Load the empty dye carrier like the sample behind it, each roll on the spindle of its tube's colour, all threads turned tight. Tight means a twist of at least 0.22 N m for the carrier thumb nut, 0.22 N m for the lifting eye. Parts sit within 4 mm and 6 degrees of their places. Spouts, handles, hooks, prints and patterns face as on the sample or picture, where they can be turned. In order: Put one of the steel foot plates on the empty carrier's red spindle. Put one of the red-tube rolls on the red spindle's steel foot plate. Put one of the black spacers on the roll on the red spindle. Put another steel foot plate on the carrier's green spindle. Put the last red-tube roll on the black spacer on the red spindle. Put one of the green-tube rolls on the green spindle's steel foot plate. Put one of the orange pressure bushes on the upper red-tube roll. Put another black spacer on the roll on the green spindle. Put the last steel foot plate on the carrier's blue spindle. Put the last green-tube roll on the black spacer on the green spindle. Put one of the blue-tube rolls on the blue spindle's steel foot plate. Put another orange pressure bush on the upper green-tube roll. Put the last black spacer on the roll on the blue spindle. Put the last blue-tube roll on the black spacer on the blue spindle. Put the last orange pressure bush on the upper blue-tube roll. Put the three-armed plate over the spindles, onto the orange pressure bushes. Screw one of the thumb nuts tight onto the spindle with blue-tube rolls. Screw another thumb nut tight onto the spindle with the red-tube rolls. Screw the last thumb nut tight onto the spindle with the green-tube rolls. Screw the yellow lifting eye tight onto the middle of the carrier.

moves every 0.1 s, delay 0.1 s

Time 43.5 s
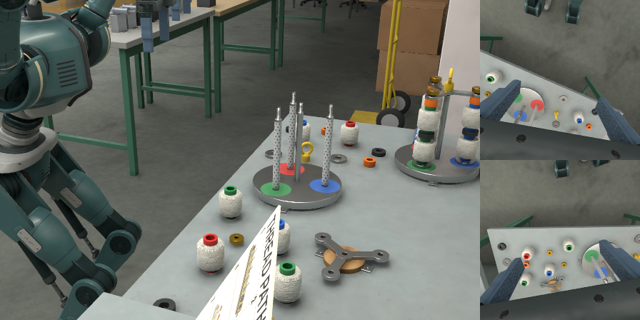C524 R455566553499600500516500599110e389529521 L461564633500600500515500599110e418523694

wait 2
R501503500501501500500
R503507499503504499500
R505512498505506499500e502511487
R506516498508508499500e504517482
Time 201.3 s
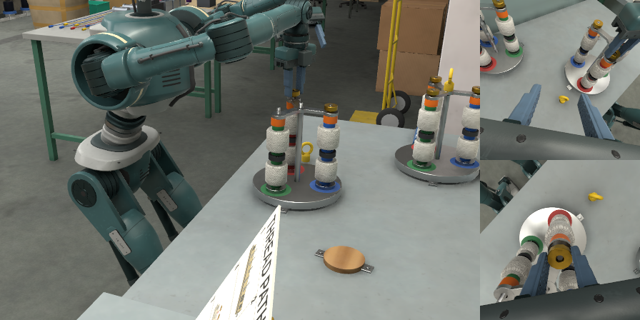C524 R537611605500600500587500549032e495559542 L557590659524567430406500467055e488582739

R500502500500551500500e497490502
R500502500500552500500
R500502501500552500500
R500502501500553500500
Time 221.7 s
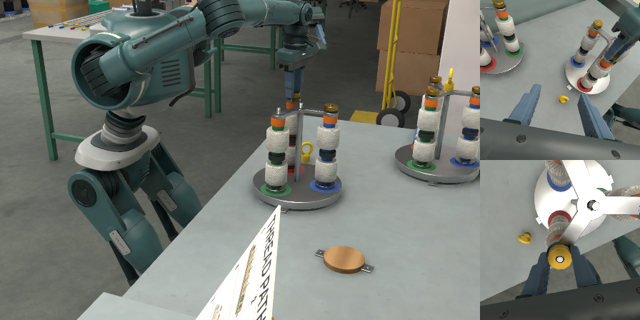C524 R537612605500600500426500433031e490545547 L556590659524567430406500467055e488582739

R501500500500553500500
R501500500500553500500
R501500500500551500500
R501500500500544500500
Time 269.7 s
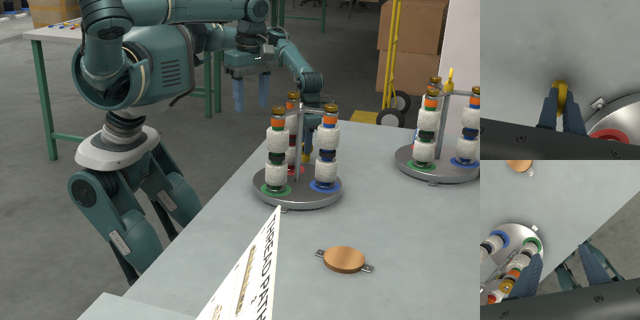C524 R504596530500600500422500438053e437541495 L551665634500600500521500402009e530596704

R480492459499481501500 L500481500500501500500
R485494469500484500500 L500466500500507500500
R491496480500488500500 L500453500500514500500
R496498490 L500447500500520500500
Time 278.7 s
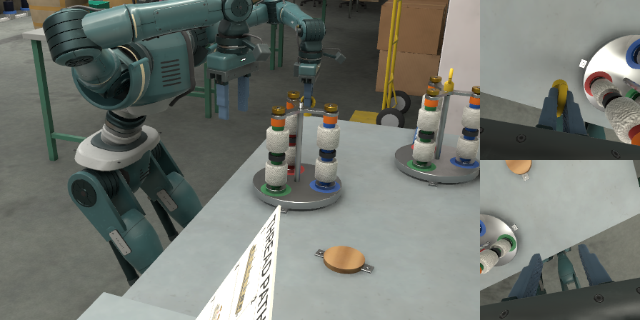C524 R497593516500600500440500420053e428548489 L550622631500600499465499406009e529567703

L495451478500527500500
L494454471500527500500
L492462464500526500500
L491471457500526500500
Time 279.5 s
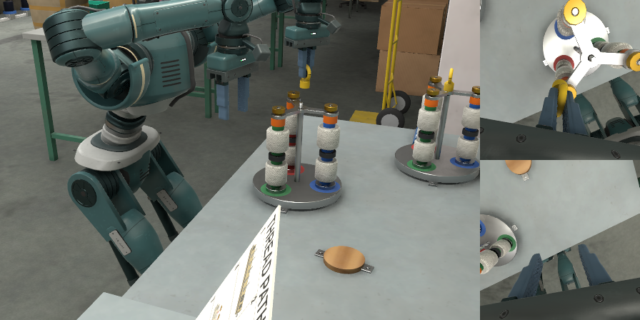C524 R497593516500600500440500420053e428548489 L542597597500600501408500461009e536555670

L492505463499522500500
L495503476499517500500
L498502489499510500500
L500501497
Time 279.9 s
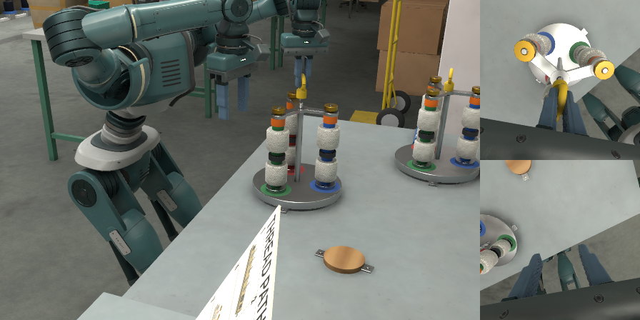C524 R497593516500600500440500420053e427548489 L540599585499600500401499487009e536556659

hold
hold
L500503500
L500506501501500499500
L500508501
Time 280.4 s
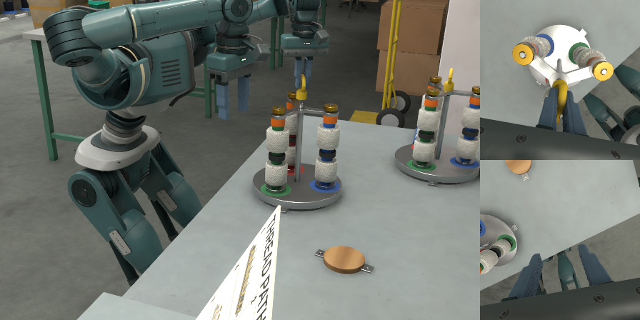C524 R497593516500600500440500420053e427548489 L540600585500600500401500487009e536556659

L500507500
L500507500
L500506500
hold
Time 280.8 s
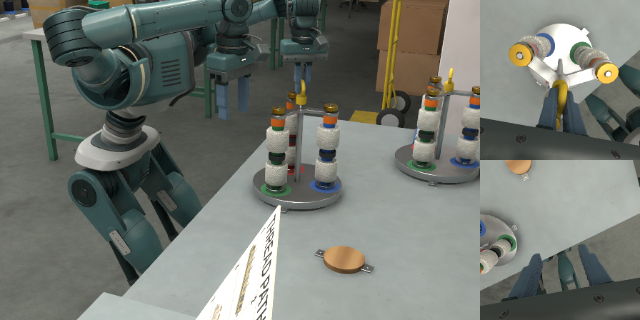C524 R497593516500600500440500420053e427548489 L540604585500600501401500487009e537558659

L500501499499502500500
L500501499499515500500
L500501499500529500500
L500501499500542500500
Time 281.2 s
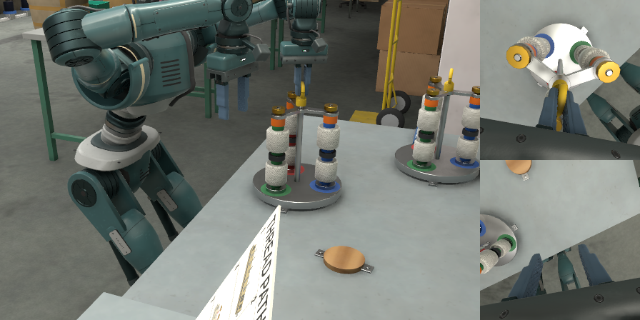C524 R497593516500600500440500420053e427548489 L540604585500600500400500502009e537559659

L499501499500551500500
L499501499500555500500
L499500499500556500500e501505499
L499500499500556500500
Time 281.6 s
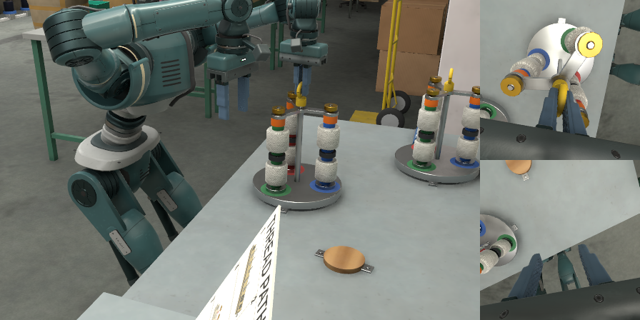C524 R498593516500600500440500420053e427548489 L540604585501600500428501570009e538562659

L499500499501555500500
L499500500501556500500
L499500500500556501500
L499500500500556501500
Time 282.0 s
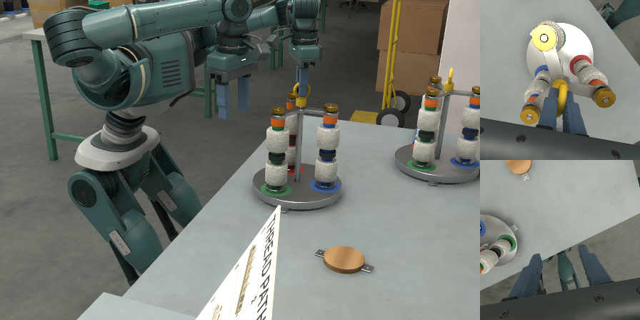C524 R498593516500600500440500420053e427548489 L540604585501600500504500600009e539565658

L499500500500555500500e499494501
L499500500501554500500
L499500500501554500500
L499499500500547500500e501504499
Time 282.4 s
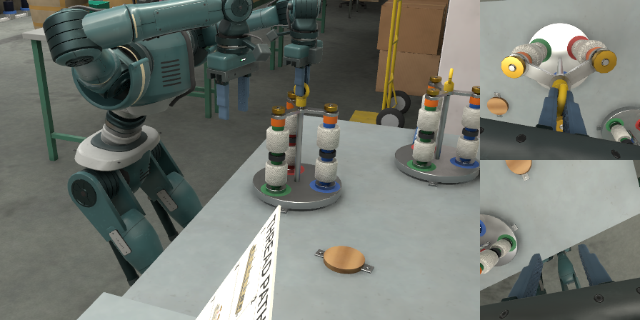C524 R498593516500600500440500420053e427548489 L540604585501600500576499565009e539565658

L499499500500536500500
L499499500500521500500
hold
hold
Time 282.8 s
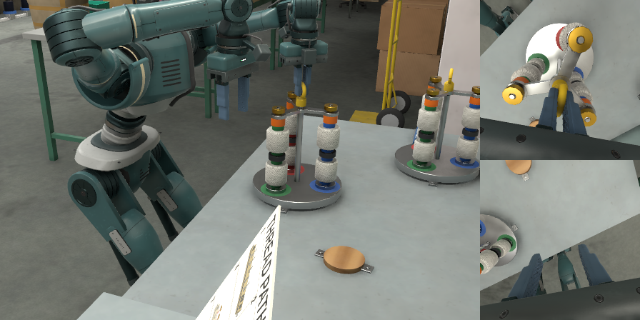C524 R498593516500600500440500420053e427548489 L540604585501600500597499526009e539566658

hold
L499500500500486500540
L499500500500471500540
L499500500500459500540e498493501
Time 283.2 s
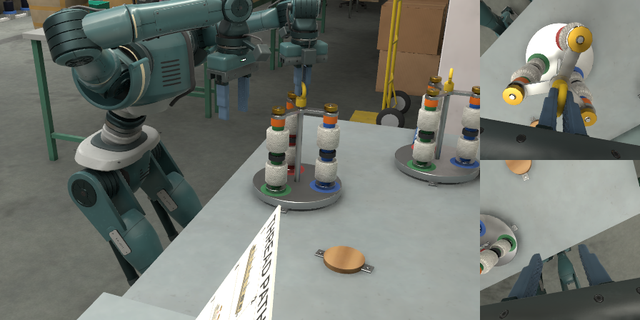C524 R498593516500600500440500420053e427548489 L540604585501600500592499539014e539565658

L500499500500452500538
L501499501500449500500
L500500501500448500500
L500500500500449500500
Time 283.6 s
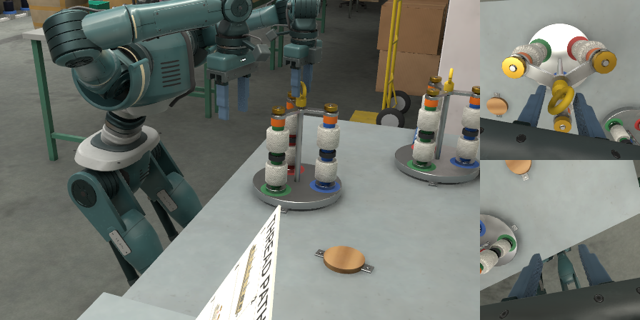C524 R497593516500600500440500420053e427548489 L540604585501600500544499590050e538562659

L500500499499449500500
L500500500499448500500e498491502
L500500501500448500500
L500499500500449500500
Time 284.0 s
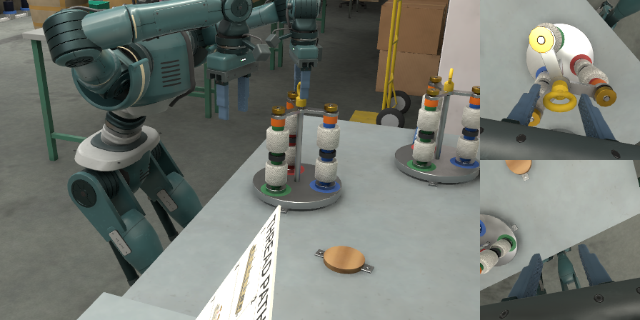C524 R498593516500600500440500420053e428548489 L540604585500600500468500595057e537559660

L500500499500449500500
L500500500500449500500
L500500500500448500500e496489501
L500500500500448500500
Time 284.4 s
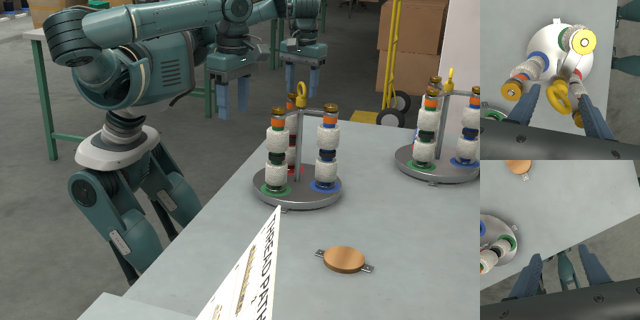C524 R497593516500600500440500420053e427548489 L540604585500600500411500546057e536556660

L500499500500449499500
L500500500500448499500
L500500500499449500500
L500500500499449500500
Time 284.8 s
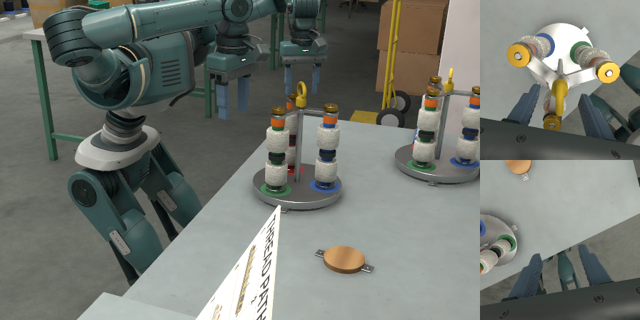C524 R497593516500600500440500420053e427548489 L540604585501600500405501470057e535552660

L500499500500448500500e494488500
L500500500500449500500
L500500500500448500500
L500500500500448500500
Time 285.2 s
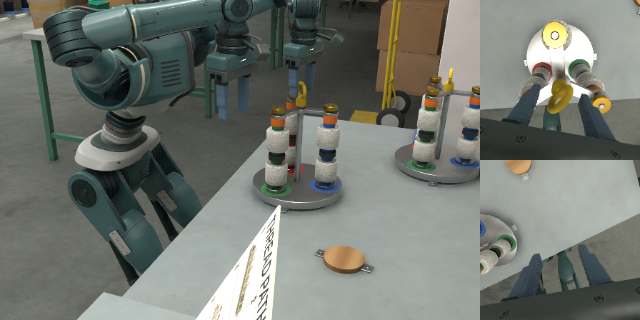C524 R497593516500600500440500420053e427548489 L540604585500600500453500412057e532547660

L500499500500449500500
L500499500500449500500
L500500500500449500500e492486498
L500500500500448500500
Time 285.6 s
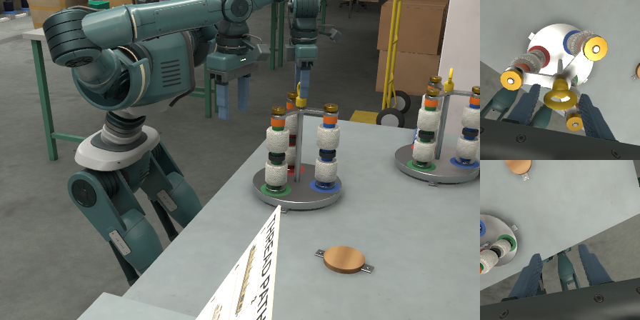C524 R497593516500600500440500420053e427548489 L540604585500600500529500404057e530542659

L500500500500449500500
L500500500500449500500
L500499500500450500460
L500500500500457500460
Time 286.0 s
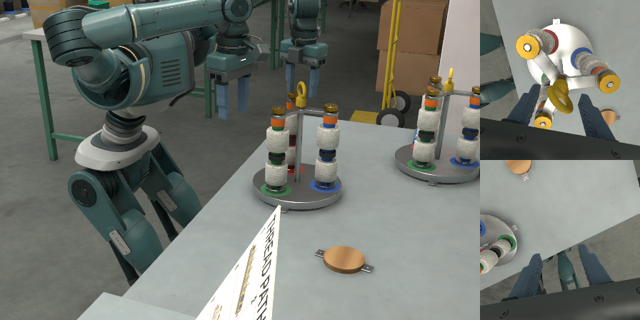C524 R497593516500600500440500420053e428548489 L540604585500600500588500452057e526537658

L500500500500468500460
L500500500500495500460
L500500500500521500465
L500500500500539500500
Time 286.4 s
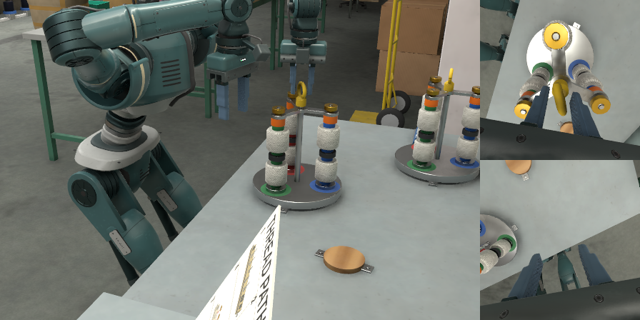C524 R497593516500600500440500420053e427548489 L540604585500600500597500477023e526537658

L500500500500549500500
L500500500500551500500
L500500500500552500500e506510502
L500500500500552500500
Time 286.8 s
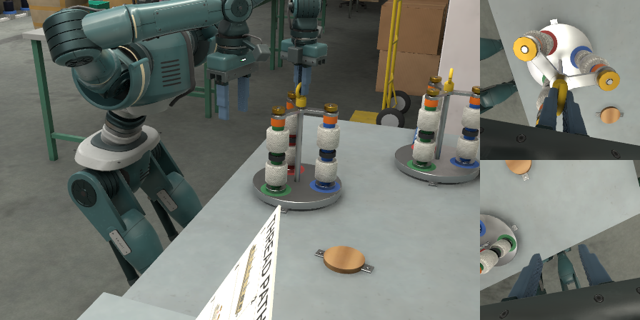C524 R497593516500600500440500420053e427548489 L540604585500600500559500419009e529542659

L500500500500552500500
L500500500500552500500
L500500500500553500500
L500500500500552500500
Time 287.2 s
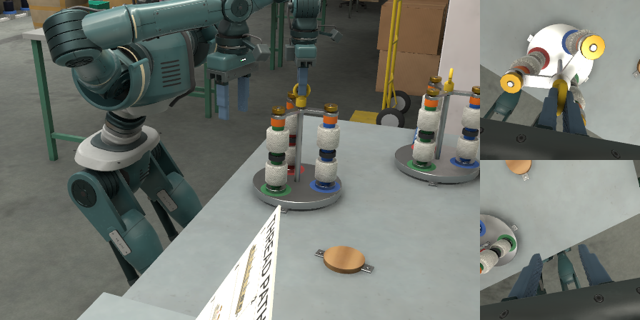C524 R497593516500600500440500420053e427548489 L540604585501600500483500401009e532547660

L500500500500552500500
L500500500500552500500e504508500
L499500500500552500500
L499500500501552500500
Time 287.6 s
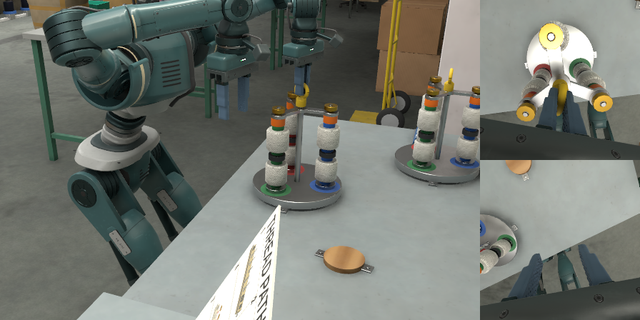C524 R497593516500600500440500420053e427548489 L540604585501600500419500441009e534551660

L500500500501552501500
L499500500500552501500
L499500500500552500500e503507500
L499500500500552500500
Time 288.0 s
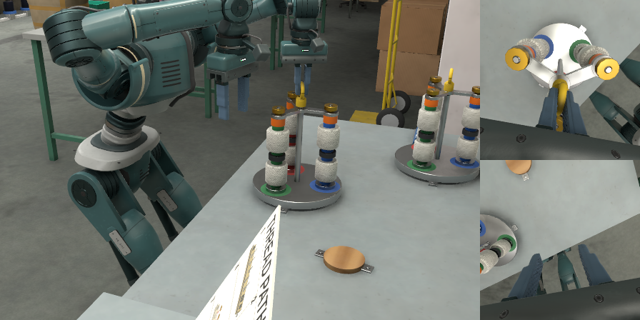C524 R498593516500600500440500420053e427548489 L540604585500600500401500516009e536555660

L499500500500553500500
L499500500500553500500
L499500500500552501500
L499500500501552501500e501504499
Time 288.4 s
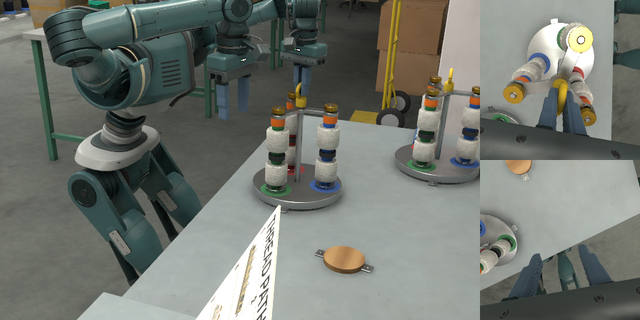C524 R498593516500600500440500420053e427548489 L540604585501600500442501581009e537559659

L499500500500552500500
L499500500500552500500
L499500500500552500500
L499500500500552500500
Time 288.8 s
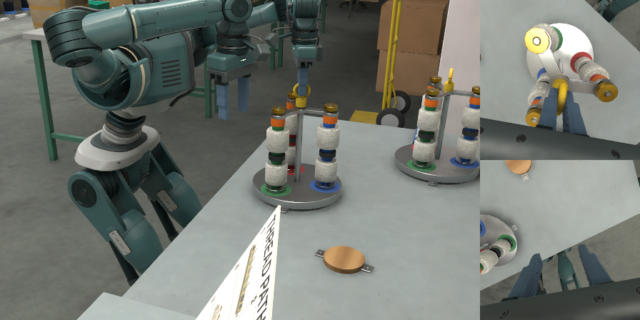C524 R498593516500600500440500420053e427548489 L540604585500600500516500599009e538562659

L499500500501552500500
L499500500501552500500
L499500500500551500500
L499500500500544500500e501503500
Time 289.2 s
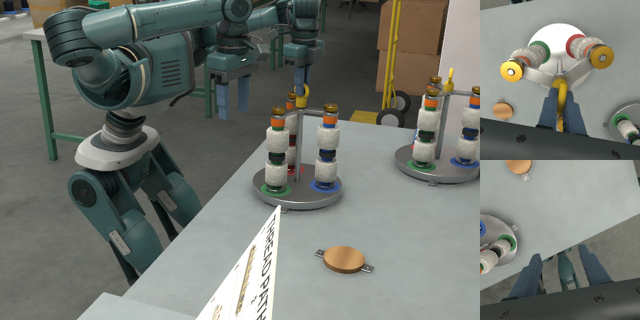C524 R498593516500600500440500420053e427548489 L540604585501600500575499566009e539565658

L499500500500534500500
L499500500500520500500
hold
hold
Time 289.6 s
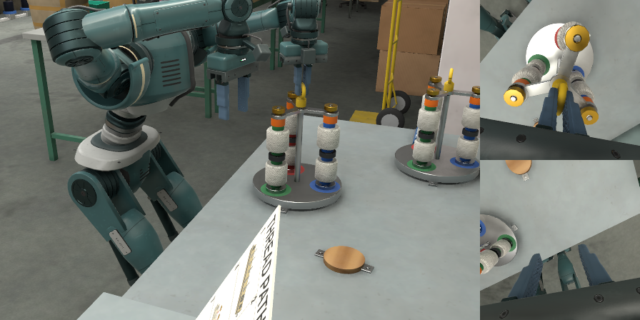C524 R498593516500600500440500420053e427548489 L540604585501600500598499520009e539566658

L499500500500486500540
L499500500500471500540
L500500500500459500540
L501500500500452500535
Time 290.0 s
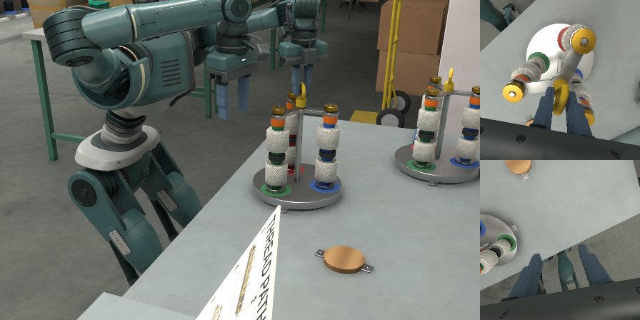C524 R497593516500600500440500420053e427548489 L540604585501600500588499547027e539565658

L501500500500449500500e498492502
L500500500500448500500
L500500500500448500500
L500500500500448500500
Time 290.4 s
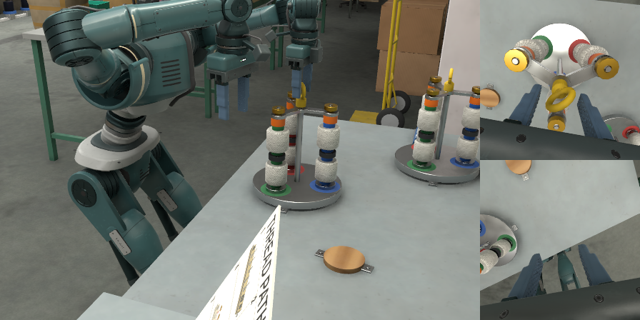C524 R497593516500600500440500420053e427548489 L540604585501600500530499595057e538562659

L500500500499448500500
L500500500499448500500e497490502
L500500500500448500500
L500500500500448500500
